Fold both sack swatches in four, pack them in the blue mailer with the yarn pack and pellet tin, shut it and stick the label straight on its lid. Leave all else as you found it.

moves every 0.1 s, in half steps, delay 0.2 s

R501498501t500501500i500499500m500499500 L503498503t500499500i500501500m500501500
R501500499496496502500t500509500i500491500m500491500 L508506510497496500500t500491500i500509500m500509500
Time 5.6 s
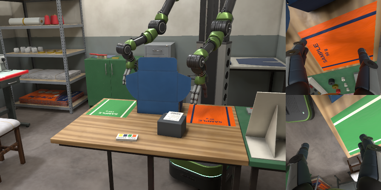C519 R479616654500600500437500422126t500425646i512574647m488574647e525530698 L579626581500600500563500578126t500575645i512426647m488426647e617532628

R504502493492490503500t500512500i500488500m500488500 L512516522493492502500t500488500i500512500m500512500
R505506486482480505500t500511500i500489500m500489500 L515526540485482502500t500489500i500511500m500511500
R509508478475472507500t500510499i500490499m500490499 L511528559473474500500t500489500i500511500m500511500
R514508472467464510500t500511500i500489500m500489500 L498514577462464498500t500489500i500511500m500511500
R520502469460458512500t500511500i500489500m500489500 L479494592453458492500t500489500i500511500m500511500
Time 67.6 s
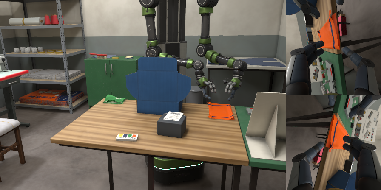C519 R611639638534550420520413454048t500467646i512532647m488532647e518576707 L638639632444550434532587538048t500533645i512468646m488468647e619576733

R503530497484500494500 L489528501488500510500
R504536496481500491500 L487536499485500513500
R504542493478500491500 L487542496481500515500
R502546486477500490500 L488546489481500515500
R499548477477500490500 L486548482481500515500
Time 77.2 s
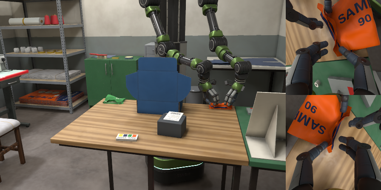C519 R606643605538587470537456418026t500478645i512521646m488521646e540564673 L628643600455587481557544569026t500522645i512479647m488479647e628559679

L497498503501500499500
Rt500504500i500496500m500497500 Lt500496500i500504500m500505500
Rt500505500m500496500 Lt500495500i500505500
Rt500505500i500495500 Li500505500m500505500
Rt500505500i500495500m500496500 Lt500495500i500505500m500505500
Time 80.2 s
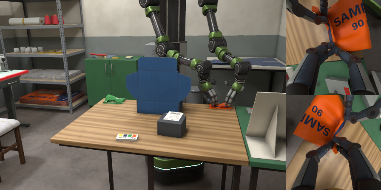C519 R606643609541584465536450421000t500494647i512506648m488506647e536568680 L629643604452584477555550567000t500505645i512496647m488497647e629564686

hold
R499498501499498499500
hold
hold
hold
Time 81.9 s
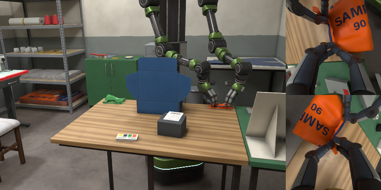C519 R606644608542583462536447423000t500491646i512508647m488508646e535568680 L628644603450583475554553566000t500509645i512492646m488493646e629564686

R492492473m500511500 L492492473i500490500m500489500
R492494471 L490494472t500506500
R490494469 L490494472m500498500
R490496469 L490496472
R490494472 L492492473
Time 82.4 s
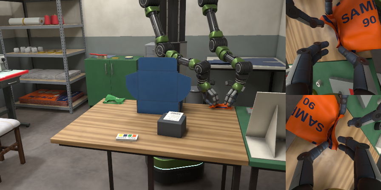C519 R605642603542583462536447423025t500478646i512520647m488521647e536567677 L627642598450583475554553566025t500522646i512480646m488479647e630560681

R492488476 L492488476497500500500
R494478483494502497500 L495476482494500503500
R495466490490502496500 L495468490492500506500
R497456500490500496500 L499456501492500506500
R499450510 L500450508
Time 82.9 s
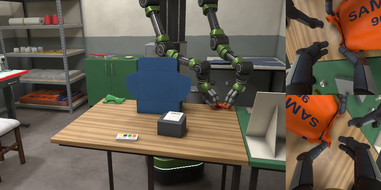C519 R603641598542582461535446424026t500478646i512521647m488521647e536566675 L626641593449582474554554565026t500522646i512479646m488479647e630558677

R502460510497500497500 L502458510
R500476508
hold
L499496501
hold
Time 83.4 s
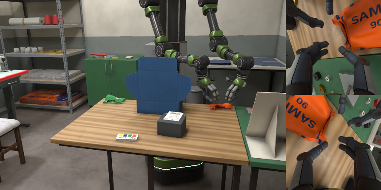C519 R604634599544580458534443426026t500478646i512521647m488521647e535568678 L626633593447580471552557563026t500522646i512479646m488479647e630561681

hold
hold
hold
R499496513499502501500t500492500i500508500m500508500 L503496511499498499500t500508500i500491500m500492500
R498494523499504504500t500483500i500517500m500517500 L507494522498498496500t500516500i500483500m500483500
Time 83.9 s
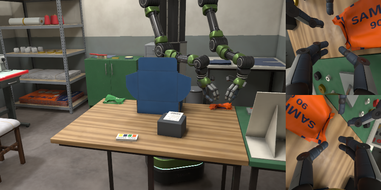C519 R604633598544580458534443426026t500478646i512521647m488521647e535568678 L626633593447580471552557563026t500522646i512479646m488479647e630561682

R499490540499506507500t500476500i500524500m500524500 L513490536495496493500t500524500i500476500m500476500
R500488551498506509500t500480500i500521500m500521500 L516488547494494492500t500520500i500479500m500479500
R501486558496508510500 L521486554494494492500
R500486559496508513500 L521486557495492490500
R500486562496510513500 L521486557494494489500
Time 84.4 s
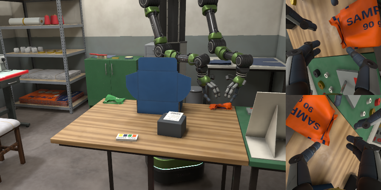C519 R604632604540581457534443425072t500455646i512544647m488544647e534569682 L628632598451581468553557563072t500545646i512456647m488456647e629564688

R500486562498510511500t500499500 L521486557494494489500
R500486562498510511500 L521486557494494489500
R500486562498508511500 L521484557494492489500
R500486559498508511500 L521486557495492490500
R500486557496508510500 L520486553495494490500
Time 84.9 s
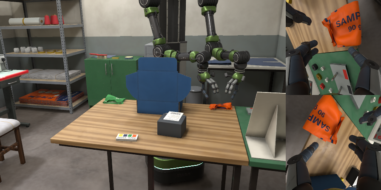C519 R604629616529583452534444424079t500451646i512548647m488548647e531572690 L633629610459583463554555563079t500548646i512452647m488452647e627572704

R499488548498508509500 L516488545495496493500
R498492538499506507500 L512490535495496493500
R500494524 L507494522
hold
hold
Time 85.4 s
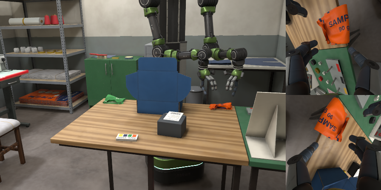C519 R604628625523584450533445423079t500451646i512548647m488548647e530573694 L637627617464584459554555564079t500548646i512452647m488452647e625574712

hold
hold
R497504503 L499502501
R497516503e500516500 L497514503e501516499
R497534503e500534500 L497534503e501534499
R499554501e500550500 L499554501e501550499
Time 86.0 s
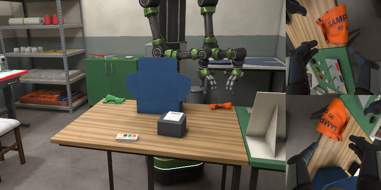C519 R604628626522584450533446423079t500451646i512548647m488548647e530573695 L637628618465584458554555564079t500548646i512452647m488452647e625574714

R499564501e501558499 L499566501e500556497
R500564500e501558499 L499564501e500558497
R499562501e501558499 L499560501e501558499
R499558501e500558500 L499556501e501558499
R499550501e500558500 L499550501e500558497
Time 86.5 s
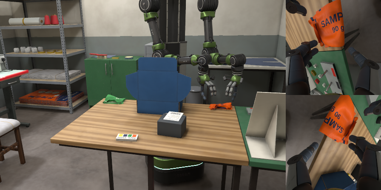C519 R604639626522584450533446423079t500451646i512548647m488548647e530584695 L637639618465584459554555564079t500548646i512452647m488452647e625585714

R499534501e501548499 L499534501e500548497
hold
hold
hold
hold
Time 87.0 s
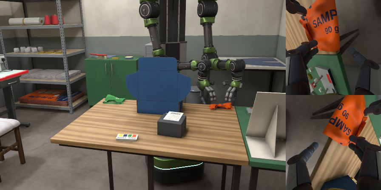C519 R604646626522584450533446423079t500451646i512548647m488548647e530592695 L637646618465584458554555564079t500548646i512452647m488452647e625593714

R496512502 L499512501
R496524502499500501500 L499524501
R496534502 L499534501
R499534501 L499534501
R499532501 L499532501
R499526501 L499526501
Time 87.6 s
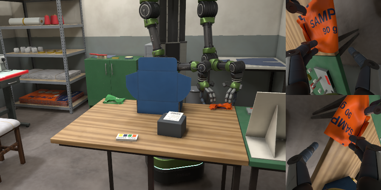C519 R603650626521584450534445423079t500451646i512548647m488548647e530592695 L637650618465584459554555564079t500548646i512452647m488452647e625593714

R499522501 L499520501
R499516501 L499514501
R499510499 L497510500
R496504496 L497506497
R495504490 L495502490
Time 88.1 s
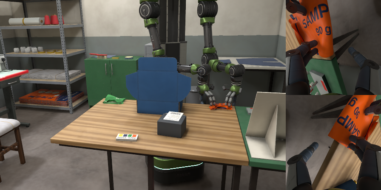C519 R603654626521584450534445423079t500451646i512548647m488548647e530592695 L637654618465584458554555564079t500548646i512452647m488452647e625593714

R494502486i500499500 L494502486
R493502480m500499500 L493502480m500501500
R492502479i500498500 L493502480
R492502479 L492502482
R492500482 L492500485i500502501m500502500
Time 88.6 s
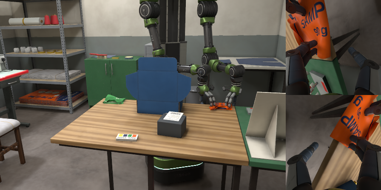C519 R603654624522583449534445424080t500451646i512549647m488549647e531592694 L636655616464583458554555564080t500548646i512451646m488451647e625592711

R494496486m500498500 L494494489
R497488492i500497500 L495486493
R497468497 L497468497m500502500
R499448501 L497448500i500501500m500501500
R497426503i500501500m500501500 L499428501i500500499m500499500
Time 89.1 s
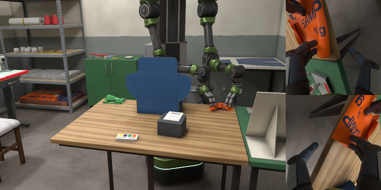C519 R602654621522584450534445423079t500451646i512548646m488548646e531591692 L636654613464584458554555564079t500548646i512452647m488452647e625592709

R499416501t500503500i500495500m500496500 L499418501t500497499i500503499m500504500
R498422493t500511500i500488500m500488500 L495424493t500489499i500511499m500512500
R498436482501500499500 L492438485t500489500i500512500
R497452470503500497500t500511500i500488500m500488500 L486452477503502500500t500488500i500512500m500512500
R498460463505500494500t500512500i500488500m500488500 L484462470504504498500t500488500i500512500m500512500
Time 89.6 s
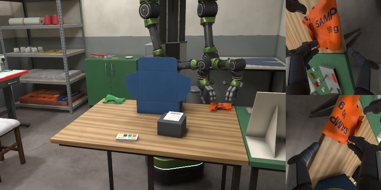C519 R602640620522584450534445423067t500457646i512540646m488541647e532591692 L635641613465584458554555564067t500543645i512458646m488459647e625592708

R499470456509502490500t500512500i500489500m500489500 L483468465507508498500t500492500i500507500m500508500
R501478452513502485500t500504499i500497500m500497500 L480476463508510500500t500496500i500503500m500503500
R499488450517504481500t500503500i500498500m500498500 L477484460511512499500t500498500i500502500m500503500
R499496450517504478500t500504499i500498500m500498500 L477492457514514499500t500498500m500502500
R499502453519504476500t500510498i500493499m500493499 L475500456515516498500t500493498i500505499m500506499
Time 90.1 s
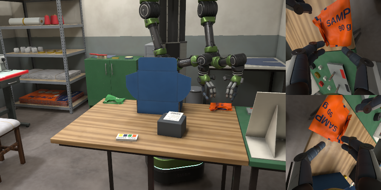C519 R602634612526585454530448420040t500471646i512527647m488528647e534589685 L633634607464585463557552564043t500530645i512470646m488471647e626589699

R501506455519502476500t500502500i500499500m500499500 L475506459517518496500t500499500i500501500m500501500
R499510459519502479500t500505499i500495499m500495499 L478508461517518496500t500495499i500504499m500504499
R501508463517502481500t500497501i500501500m500501500 L479510467514516497500t500500501i500502501m500501501
R500508470515502484500 L482508473513514498500t500497500i500502500m500503500
R499504477511502485500m500501501 L486506479510510498500t500501501i500501501m500500501
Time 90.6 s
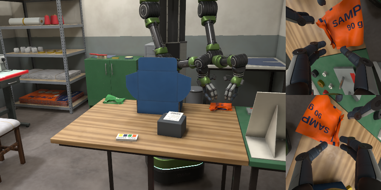C519 R603635604538586465521455413030t500477645i512523646m488524646e535586677 L628635599462589476565544562034t500526645i512474646m488475646e626582685

R498504487
L494500495m500499500
hold
hold
hold
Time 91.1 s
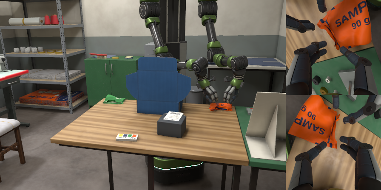C519 R603636600544585469517459411033t500474645i512524646m488525647e535585674 L626636595461591483568540561033t500526646i512475647m488475647e626579680

R501502499508504500500t500497500i500504500m500503499 L496502499504502496500
R503504494517510499500 L494504497509502490500
R504508490528514499500t500497500m500503500 L491508495515502484500
R504510487532516497500 L490512493517502481500
R505510486535518497500 L488512492519504479500
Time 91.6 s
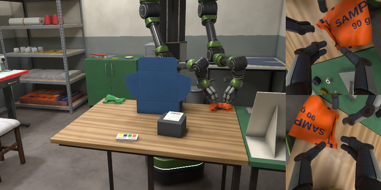C519 R603637599543586473514465407039t500472645i512528646m488527646e536583671 L626637595465593487570535562033t500526646i512475647m488475647e625577677

R505512486535518497500 L485514492520504478500
R506512487537518498500 L488516492519504476500
R505514486534518498500 L488522492517504478500
R505522488531516499500 L491528495513502482500
R502532491525514499500 L493530499511502488500
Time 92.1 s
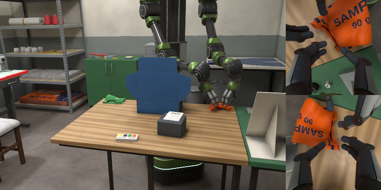C519 R604640597542590488503485401040t500471645i512528646m488528647e539578662 L624640593477597499575519563033t500526646i512475647m488475647e622571670

R501536496518508498500 L496528502
R500532500t500504500i500497501m500495500 L499522504t500496500i500505500m500504500
R500520506t500505500i500496501 L500514506t500495500m500505500
R500510508t500505500i500496500m500495500 L503506506t500495500i500506500m500505500
R498504511t500505500i500494500m500495500 L505502507t500495500i500506500m500505500
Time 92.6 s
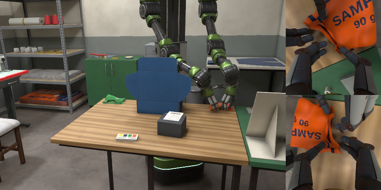C519 R605646595543590498496500400035t500473645i512526647m488526647e542569652 L623646593483598505577510563028t500523646i512478647m488477647e619563662

R498504514t500505500i500494500m500495500 L506500508t500495500i500506500m500505500
R498504514t500505500m500495500 L508500510t500495500i500506500m500505500
R499504516501500501500t500505500i500495500m500495500 L506500508t500495500i500506500m500505500
R499504516t500505500i500494500m500494500 L506500508t500495500i500506500m500505500
R499504516t500505500i500494500 L506500508t500495500i500506500m500505500
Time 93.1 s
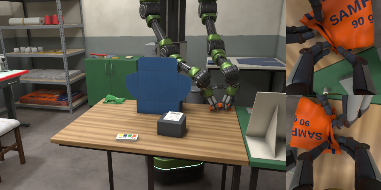C519 R605646596543590497496499400024t500480645i512520647m488524647e542570653 L624647594483598505577510563015t500517645i512485647m488484647e620564663

R499504516t500505500i500494500m500494500 L508500510t500495500i500506500m500505500
R499504516t500505500i500494500m500494500 L508500510t500495500i500506500m500505500
R498504517t500505500i500494500m500494500 L508500510t500495500i500506500m500505500
R498504517t500505500i500494500m500494500 L506500508t500496500i500506499m500505500
R498504517t500505500i500494500m500494500 L505500507t500496500i500506499m500505500
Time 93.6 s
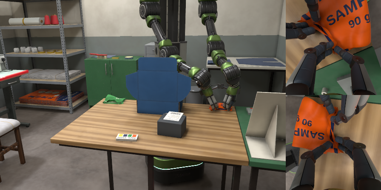C519 R605646598542591498496499400011t500487645i512512647m488519647e541571655 L626647595483598505577510563000t500509645i512493647m488490647e620566664

R498504514t500505500i500494500m500494500 L505500507t500495500m500506500
R498504514t500505500i500494500m500494500 Lt500495500m500506500
Rt500505500i500494499m500494499 Lt500498499i500504498m500502499
Rt500505500m500494499 Lt500493496i500510496m500507496
Ri500496499m500494500 Lt500488494i500514494m500511495
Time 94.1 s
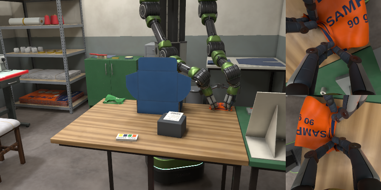C519 R605646600542591498496499400000t500494646i512504648m488513647e541573657 L626647595483598505577510563000t500506647i512494648m488494648e621567665

R499498510497498503500 L500494506497500503500t500485493i500516493m500513494
R499490513492494503500t500503499m500495500 L502488507495498506500
R501482517483488506500m500494500 L503480511491496513500
R504472520471480508500m500494500 L505472515487492520500t500489495i500512495m500509496
R504464525461474510500m500494500 L508466524483490528500t500492497i500510496m500506497
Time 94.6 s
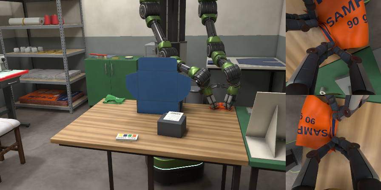C519 R605645601541591496498496400000t500496646i512504648m488507647e540575660 L627646596481598502576513564000t500506646i512495648m488496647e621570668

R504460531451470512500m500498499 L511462529478488534500
R506460538445466510500t500508496i500492496m500495497 L513460536475488537500
R505462542442466507500t500513493i500488494m500492495 L515462540473488538500
R505468545442468504500t500516492i500486494m500489495 L513468542473488538500
R505476542448472501500i500487494 L513476539475490534500
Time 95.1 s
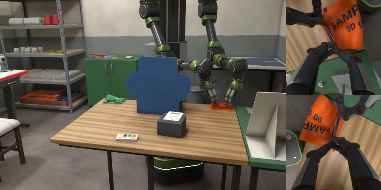C519 R606639605538590478516470406000t500496646i512503648m488504647e539582670 L628640600464592489567534565000t500506646i512495648m488496647e625578679

R503484535456476501500 L510484533477492528500
R501490525466482499500 L507490525481494521500
R499494516477488498500 L502494515488496513500
hold
hold
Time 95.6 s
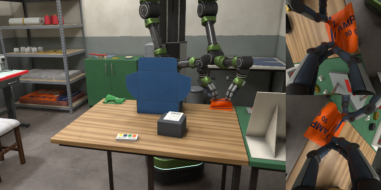C519 R607635612543580457532443425000t500498645i512502647m488504647e532590687 L630636606447580472554557562000t500506646i512495648m488496647e629587694

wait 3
L500498503
hold
L502500504
hold
L500500503
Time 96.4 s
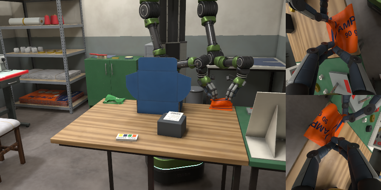C519 R607635612544579456533441426000t500498645i512502647m488504647e531590688 L630635606446579471553559561000t500506646i512495648m488496647e629587695

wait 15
R496502499 L499500499
R493506496 L498504493
R492514490 L497510486
R492522488 L495518482
R492528485 L495526482
R494530486 L495530482
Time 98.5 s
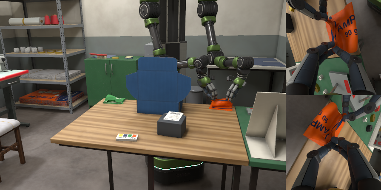C519 R607636611544579456533441426000t500498645i512502647m488504647e531590687 L630637605446579471553559561000t500506646i512495648m488496647e630586694

R495530487 L494530486
R495528490 L494528489
R495522493 L495522493
R497516494t500513493m500491495 L498516496
Rt500507496i500493496m500496497 L499508499
